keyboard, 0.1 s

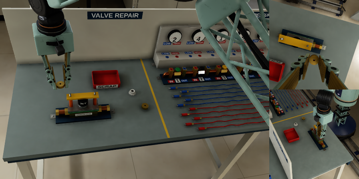R -207 706 704, 1 100 -1, -94 1 -34, 30. Camera 876, 8 71 70, 99 -12 0

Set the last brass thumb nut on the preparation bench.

> a12 f20 w8 e4 x29
